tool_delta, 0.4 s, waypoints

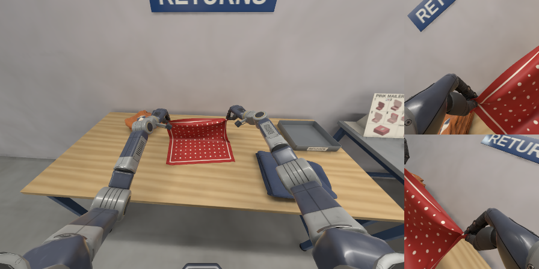R 166 465 711, -28 81 51, -39 -58 71, 0, tips 17 41 124, 24 48 125, 6 46 125, -10 43 56, -22 42 51. L -210 463 679, 10 81 58, -14 59 -80, 0, tips 15 -41 124, 24 -48 125, 6 -47 125, -10 -43 56, -22 -42 51. Base. Head 0 40. Camera 1465, 0 65 76, 100 0 0

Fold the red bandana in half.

R510467506493500500501t504540476i492480489m497480486r500500500l500500500 L505533506506500500500t506460476i492520489m497520487r499500500l501501500 B500500500
